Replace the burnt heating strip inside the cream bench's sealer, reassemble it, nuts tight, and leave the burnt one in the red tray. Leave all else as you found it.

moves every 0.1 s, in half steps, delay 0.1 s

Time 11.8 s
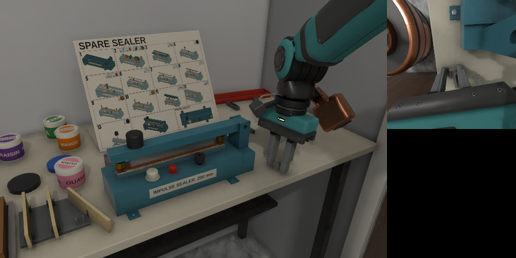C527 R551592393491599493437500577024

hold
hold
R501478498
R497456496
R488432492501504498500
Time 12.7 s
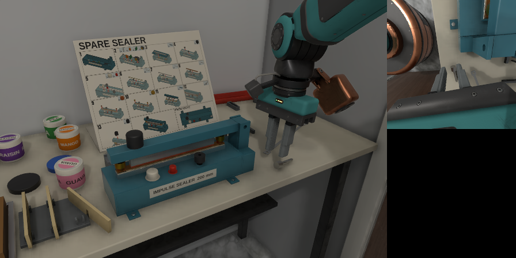C527 R548579391494600495440500580024

R416404462507522490500
R401428470505516494500
R384452477
R372476484
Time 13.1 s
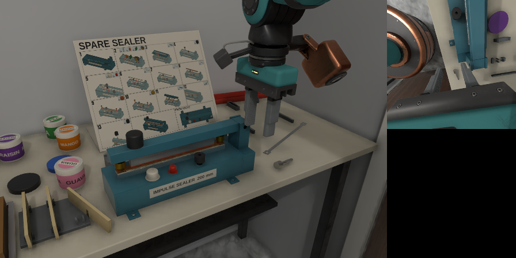C527 R535563384500600500450500587044

R364490492
R368498493499500502500
R374500494
R398500495
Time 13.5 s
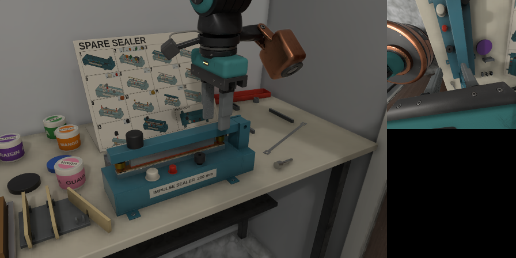C527 R513560382500600500451500587044

R428500498
R461500499
hold
hold
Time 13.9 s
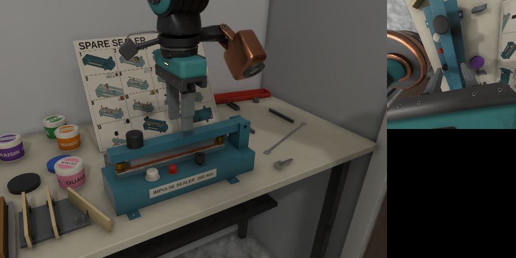C527 R498560382500600500451500587044

hold
hold
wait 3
R501514498
R501532498
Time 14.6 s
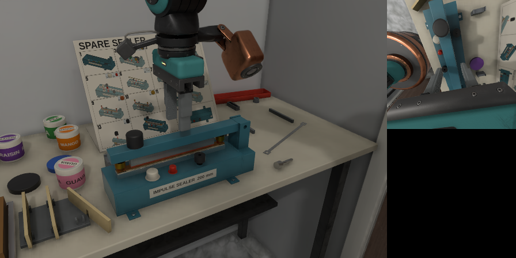C527 R498560382500600500451500587044

R503548499
R503550499
R503538499
R501522498
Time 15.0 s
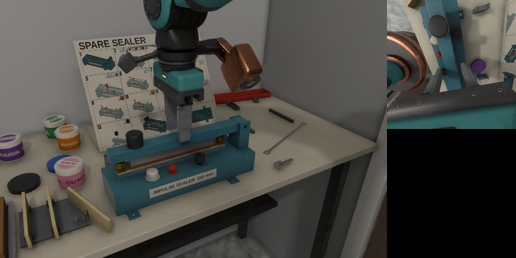C527 R498567382500600500451500587044

hold
hold
hold
R503498499500500500460
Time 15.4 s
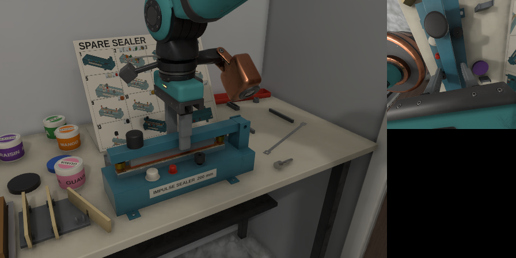C527 R498570382499600500451500587044

R503498499500500500460
R503498499500500500461
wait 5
R501486498
R501474498
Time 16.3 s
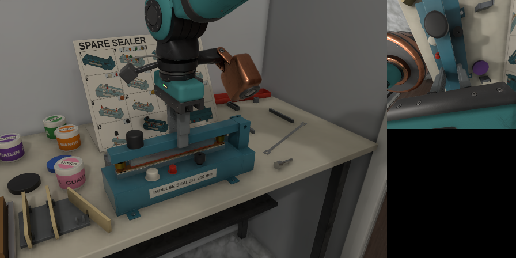C527 R498570382500600500451500587026

R501460498
R502452496
R511456483
R522468464
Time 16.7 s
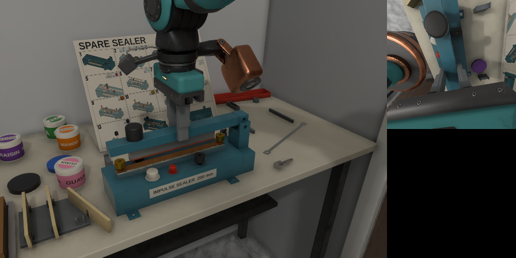C527 R498565382500600500451500587026

R539490434
R549506413
R549522413
R539532428
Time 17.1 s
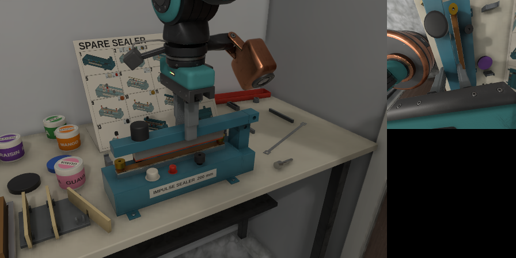C527 R503563373500600500451500587026

R525542459
R512550479
R504552493
R501554498
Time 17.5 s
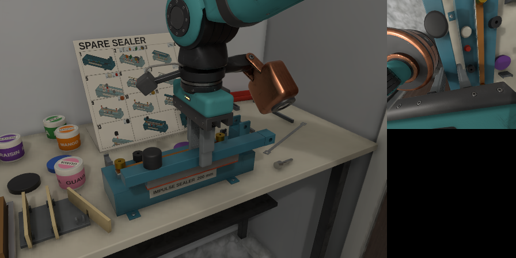C527 R508570364499600500451500587026

R501552498
R501552498
R501548498
R500540500
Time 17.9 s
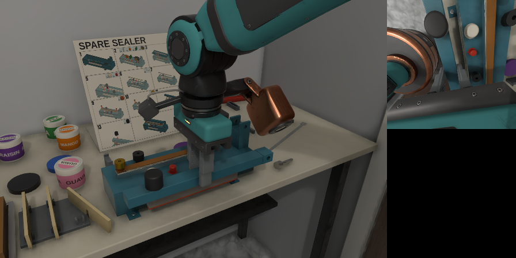C527 R508580364500600500451500587026

R501528498
R501514498
R501504498
R501500498500500500515
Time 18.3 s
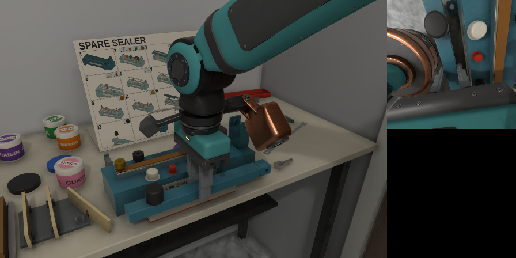C527 R508586364500600500451500587026

hold
hold
hold
hold
hold
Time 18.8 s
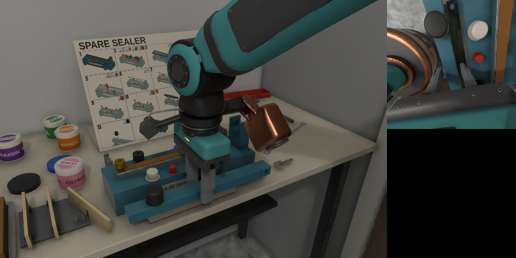C527 R508587364500600500451500587041

R503488499
R503474499
R503454499
R501438498
R500430500
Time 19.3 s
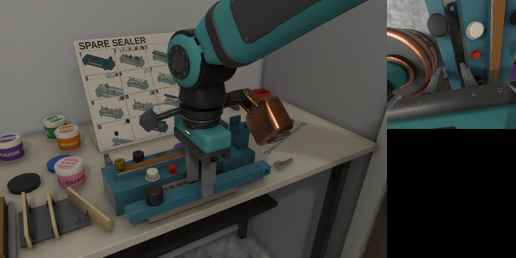C527 R508582364500600500451500587041

R502430501500504500500
R507440517500520500500
R515456534500544500500
R521472557500572500500
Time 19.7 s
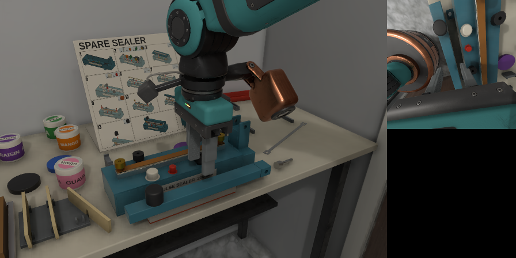C527 R509571365500600500456500590041

R527486573500592500486
R531492582500606500500
R534494586500610500500
R533494587500610500500
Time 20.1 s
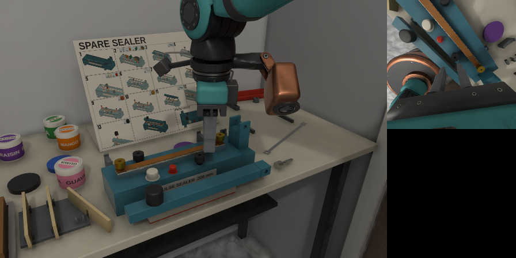C527 R513569377499600500509500600027

R532494585501606498500
R526496570501590498500
R521496553501570498500
R513496528500540500500
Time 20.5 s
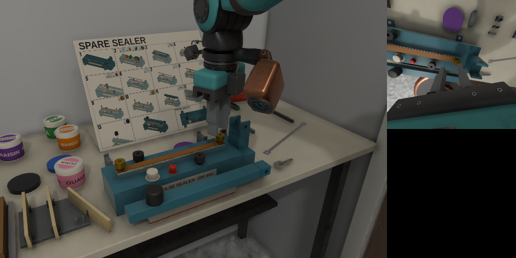C527 R518568391500600500563500577027

hold
hold
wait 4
R500508500
R500518500
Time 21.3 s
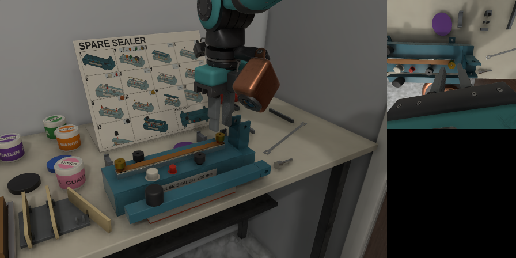C527 R519568394500600500572500569027

R501528498
R501530498
R502524496
R501516498
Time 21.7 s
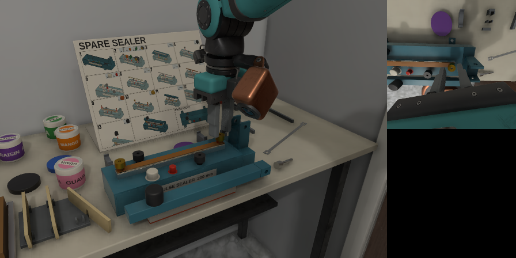C527 R519572394500600499572500569027

hold
hold
hold
R501498498502500501473
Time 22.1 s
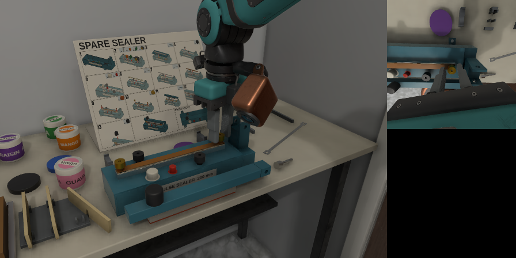C527 R519574394500600500572500569027

hold
hold
hold
R501498498500492500500
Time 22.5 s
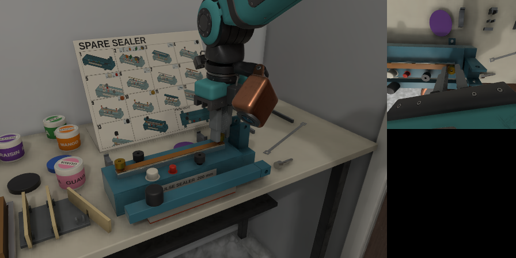C527 R519574394500600500572500569018

R501498498500476500500
R501498498500444500500
R501498498500406500500
R501498498500378500500
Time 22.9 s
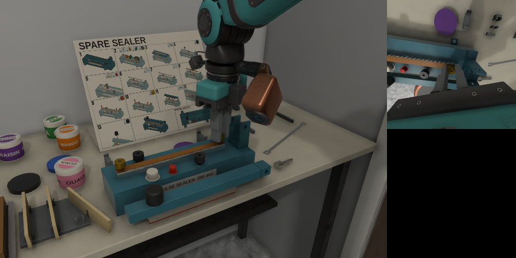C527 R519574394500600500558500582018

R501498498500364500500
R501498498500360500500
R501498498501358498500
R501498498501358498500
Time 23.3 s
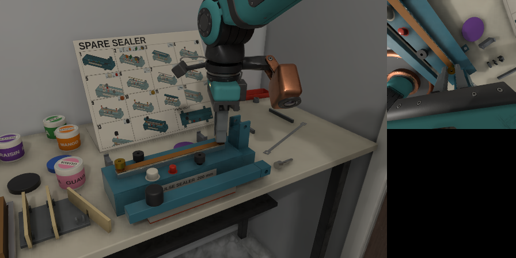C527 R519574394499600500482500598018

R501498498500360500500
R501498498500360500500
R501498498500360500500
R500498500500358500500
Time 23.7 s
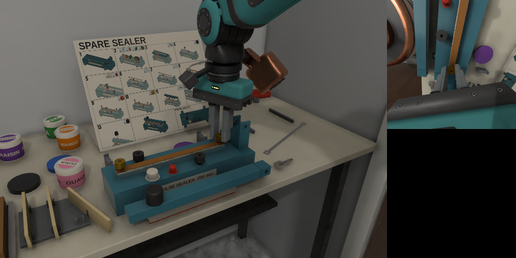C527 R519574394500600500415500553018

R500498500500358500500
R500498500500358500500
R500498500502360501500
R500498500502360501500
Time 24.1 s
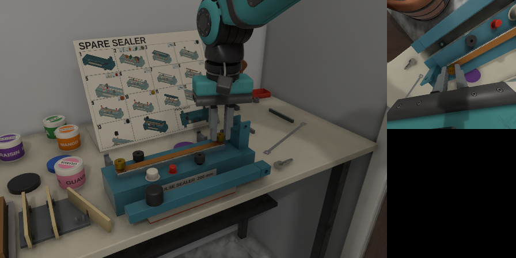C527 R519574394500600500404500472018

R500498500500360500500
R500498500500358500500
R500498500500358500500
R498498499499358502500
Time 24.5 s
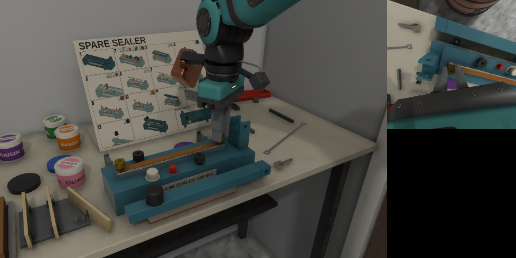C527 R519574394501600500456500410018

R498498499499360502500
R499498497499360502500
R501498498500360500500
R501498498500358500500
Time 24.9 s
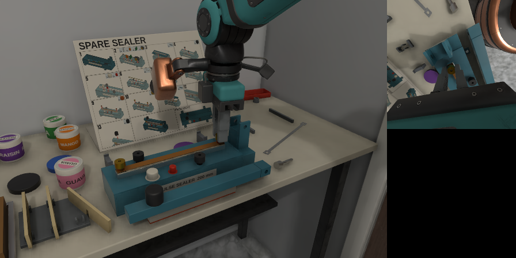C527 R519574394500600500537500407017

R501498498500358500500
R501498498500358500500
R501498498500360500500
R501498498500376500500
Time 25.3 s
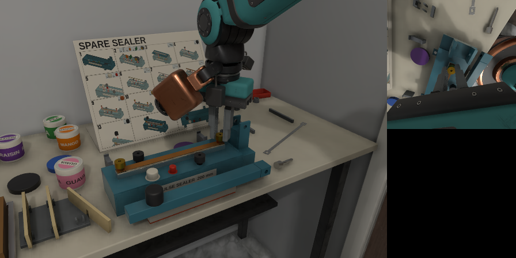C527 R519574394500600500594500466017

R500498500500404500500
R500498500500438500500
hold
hold
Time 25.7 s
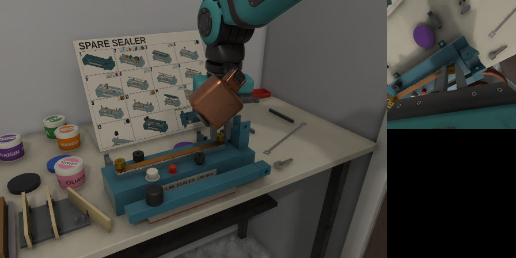C527 R519574394500600500598500520017

hold
hold
R501498498500518500510
R501498498500540500508
R501498498500578500500
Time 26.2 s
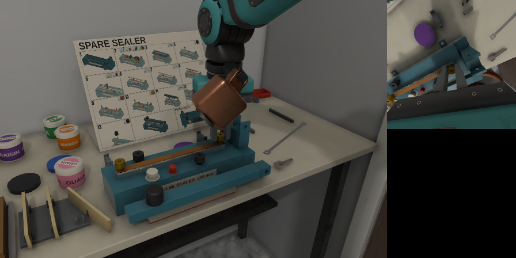C527 R519574394500600500598500521023

R501498498500610500500
R501498498500632500500
R501498498500640500500
R501496498500640500500
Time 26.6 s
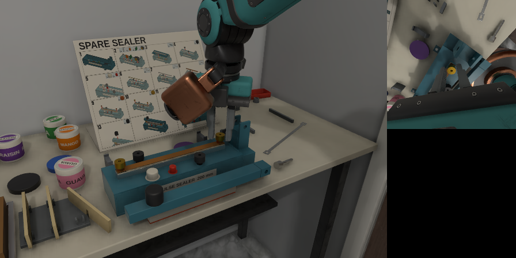C527 R519574394500600500594500466025

R500496500502640501500
R500496500502640501500
R501498498502642501500
R501498498500642500500
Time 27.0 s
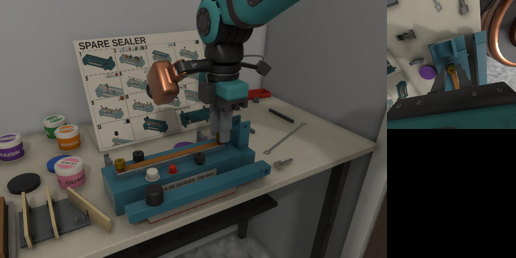C527 R519574394500600500538500407025

R501498498500642500500
R501498498502640501500
R501498498502640501500
R501498498502640501500
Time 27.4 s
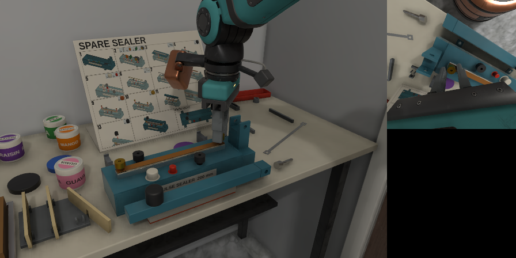C527 R519574394500600499456499410025

R501498498500642500500
R501498498500642500500
R501498498500640500500
R501498498501640498500
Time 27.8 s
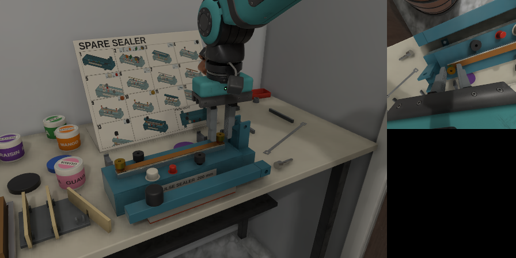C527 R519574394499600500404499472025

R501498498501640498500
R501498498500642500500
R500498500500642500500
R500498500500642500500
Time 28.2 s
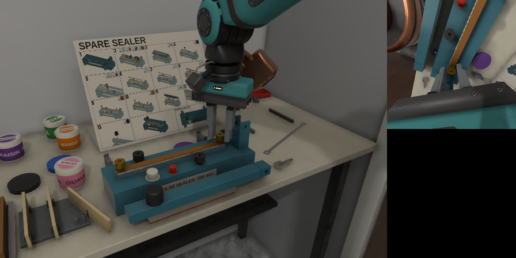C527 R519574394500600500415500552025

R500498500498640499500
R501498498500640500500
R501496498500640500500
R501498498500640500500
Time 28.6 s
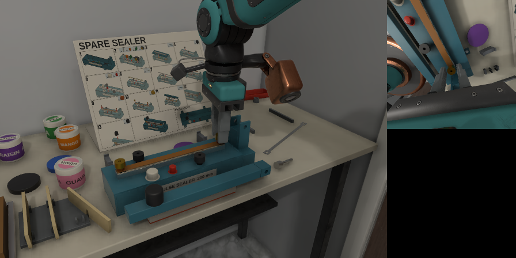C527 R519574394500600500482500598025

R501498498499636502500
R501498498499612502500
R501498498500578500475
R501496498500528500500
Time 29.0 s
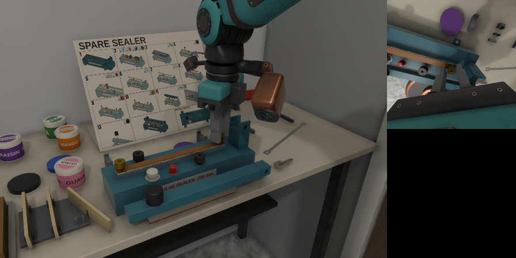C527 R519574394500600500558500582025

R501498498500480500500
R501498498500428500500
R501496498500390500500
R501496498500368500500
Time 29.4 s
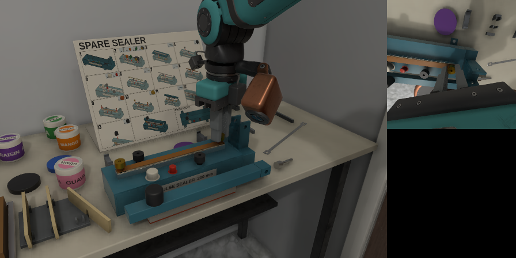C527 R519574394500600500558500582018

R501496498500362500500
R501496498500360500500
R501496498500360500500
R501496498500358500500
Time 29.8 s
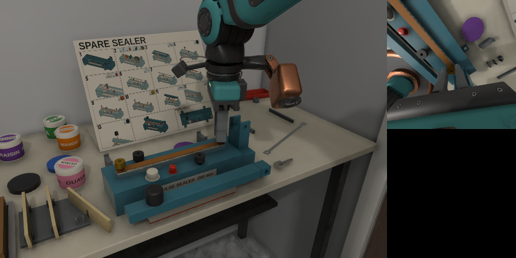C527 R519574394500600500482500598018

R501496498500358500500
R501496498500358500500
R501494498501360498500
R501494498501360498500
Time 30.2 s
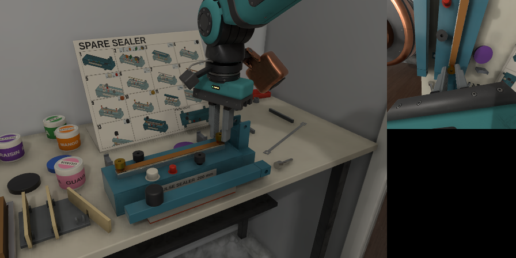C527 R519574394499600500415500552018

R501494498500360500500
R500494500500358500500
R500494500500358500500
R500494500500358500500
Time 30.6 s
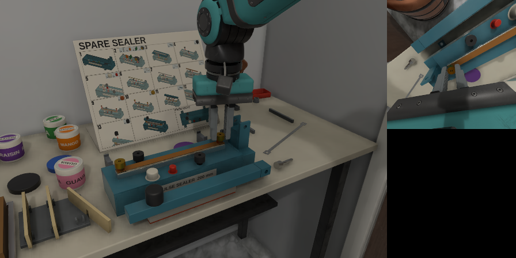C527 R519574394500600500404500472018

R500494500500360500500
R501494498500360500500
R501492498500360500500
R501492498500360500500
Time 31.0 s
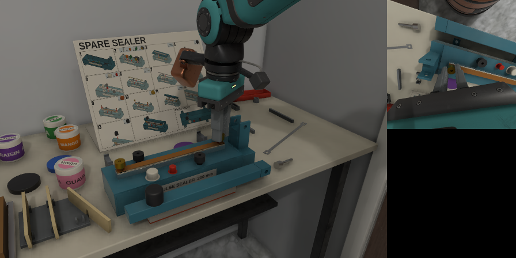C527 R519574394500600500456500410018

R501492498500360500500
R501492498500358500500
R499492497500358500500
R499492497500358500500
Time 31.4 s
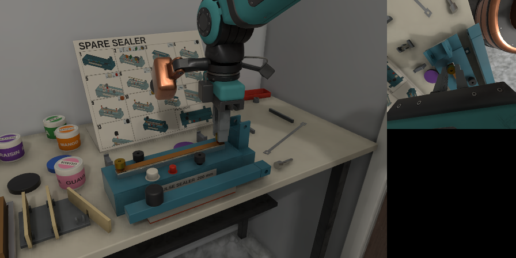C527 R519574394500600500537500407018

R499492497500360500500
R501492498498360499500
R501492498498364499500
R501490498498388499500
